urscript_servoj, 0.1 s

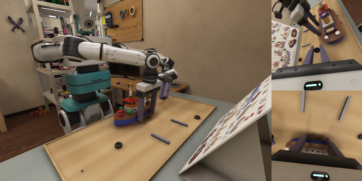R joints 93 -3 -106 51 -73 83 50, 527 14 862, -10 -1 -99, 3 -100 1, 84. L joints 74 66 -85 101 -62 41 -82, 523 176 910, 31 -71 -63, -91 -3 -42, 26. Torso joints 338. Base. Camera 890 -450 1161, -65 70 -29, 74 67 -3
servoj([1.6210, -0.0497, -1.8585, 0.8961, -1.2685, 1.4489, 0.8757]) # right
rq_move(87) # right
servoj([1.2830, 1.1461, -1.4873, 1.7643, -1.0806, 0.7108, -1.4351]) # left
rq_move(204) # left
set_torso([0.338])
set_base([0.000, 0.000, 0.0000])

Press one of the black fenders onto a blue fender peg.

servoj([1.6197, -0.0506, -1.8594, 0.8942, -1.2705, 1.4456, 0.8754]) # right
servoj([1.4208, 1.1988, -1.5591, 2.0553, -1.4930, 0.7721, -1.2531]) # left
rq_move(255) # left
